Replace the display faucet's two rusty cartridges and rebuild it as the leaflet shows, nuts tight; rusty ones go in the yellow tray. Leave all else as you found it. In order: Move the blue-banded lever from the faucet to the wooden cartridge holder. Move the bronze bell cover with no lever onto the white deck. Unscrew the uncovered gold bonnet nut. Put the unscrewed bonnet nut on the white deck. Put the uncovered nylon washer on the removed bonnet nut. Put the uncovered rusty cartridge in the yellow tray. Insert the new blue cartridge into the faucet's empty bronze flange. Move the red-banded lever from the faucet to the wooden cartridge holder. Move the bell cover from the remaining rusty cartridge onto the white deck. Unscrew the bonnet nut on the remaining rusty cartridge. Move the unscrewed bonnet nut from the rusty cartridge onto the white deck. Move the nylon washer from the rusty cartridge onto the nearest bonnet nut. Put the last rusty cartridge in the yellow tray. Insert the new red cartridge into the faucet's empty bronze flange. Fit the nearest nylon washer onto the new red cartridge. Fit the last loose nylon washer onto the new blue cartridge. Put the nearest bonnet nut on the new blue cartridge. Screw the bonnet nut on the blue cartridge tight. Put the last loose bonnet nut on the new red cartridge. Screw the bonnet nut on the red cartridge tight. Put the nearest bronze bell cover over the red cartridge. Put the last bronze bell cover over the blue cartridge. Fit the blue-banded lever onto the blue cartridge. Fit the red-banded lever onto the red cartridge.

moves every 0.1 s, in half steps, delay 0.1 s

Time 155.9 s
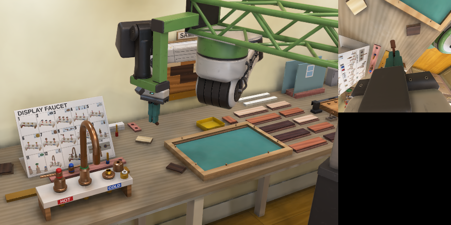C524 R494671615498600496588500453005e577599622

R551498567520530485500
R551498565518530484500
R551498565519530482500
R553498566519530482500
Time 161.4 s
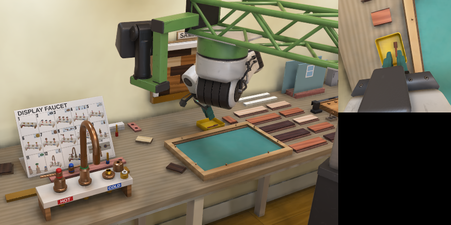C524 R555699693539589523550500413016e578610622

R442440458492462507500
R431458449492464507500
R420476439492466507500
R415488432492466507500e503488497
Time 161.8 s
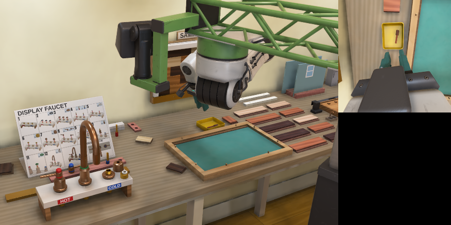C524 R543687685527592527571500430026e584599618

R411494430490466507500e491498505
R410498428491468505500e486498507
R410502428491468505500e477502512
R410502428491468505500
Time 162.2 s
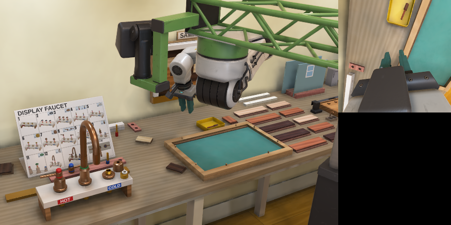C524 R525685670516595527586500449026e583597619

R410500428491468505500
R411500426489468504500
R411500426490468502500
R410500428490468502500
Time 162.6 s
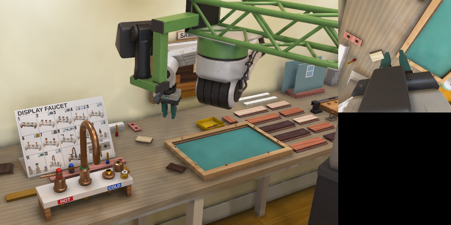C524 R506685655507597523596500471026e576597622

R411500426490468502500
R413500427490468502500
R413500427491468500500e433518517
R413500427491468500500
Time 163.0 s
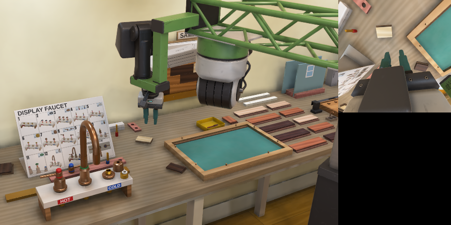C524 R487685639501598518600500494026e564599626

R413500425489468499500
R413500425489468499500
R413502427490468498500
R414504428490468498500
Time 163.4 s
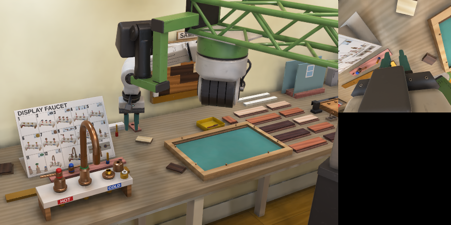C524 R471685626498599511599500515026e548602629

R423518434490466498500
R436534442490466498500
R458548461493470497500
R479548479495478497500
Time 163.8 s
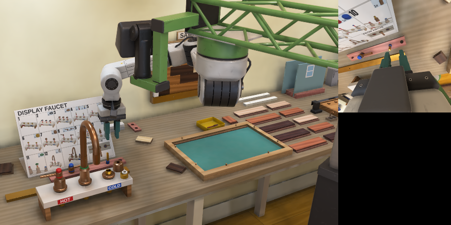C524 R452689610499600503591500541026e530607628

R493532492498488499500
hold
hold
hold
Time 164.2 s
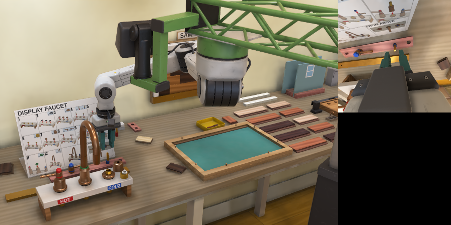C524 R449696607500600501586500551026e525612627

hold
hold
hold
R499498502
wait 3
R501520503498498499493
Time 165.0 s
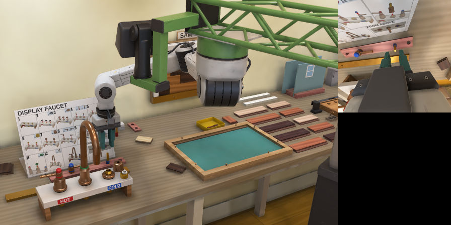C524 R449696607500600501586500550026e525612627

R503540503
R502548501
R500542500
R500526500
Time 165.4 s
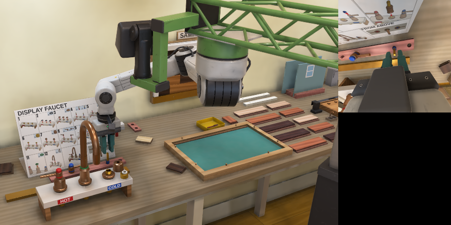C524 R450703608500600500586500551019e525616627

hold
hold
R500498500500500500481
hold
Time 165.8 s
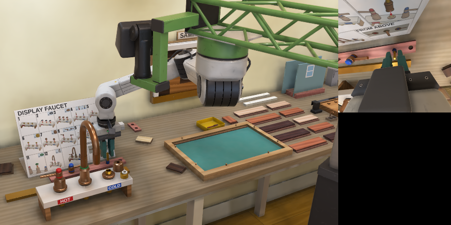C524 R450706608500600500586500551019e524618627

hold
R500500500
hold
hold
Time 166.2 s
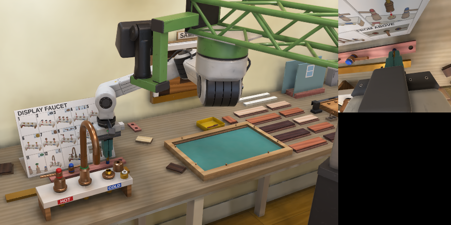C524 R450706608500600500586500551005e524618627

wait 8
R501488498
R501470498
R501442498e513472506
R501422494
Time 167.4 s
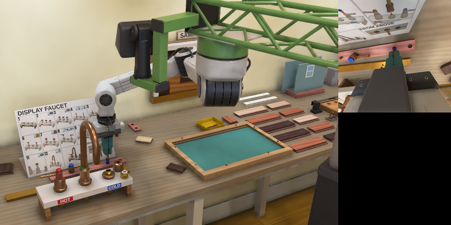C524 R450703607500600500586500551005e525616627

R501410483
R504410467
R510420445
R513434429
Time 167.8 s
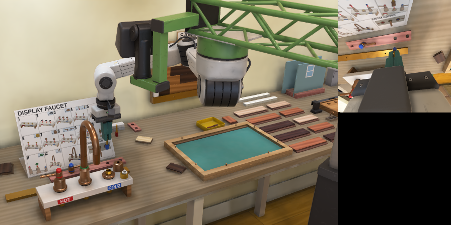C524 R450684602500600500586500551005e526606628

R513456414
R515474406
R515488399
R517496400
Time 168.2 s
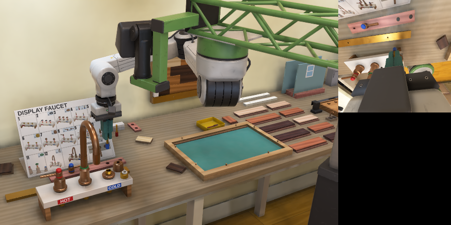C524 R453675584500600500586500551005e523599627

R517500400
R515502406
R511508428
R508516453
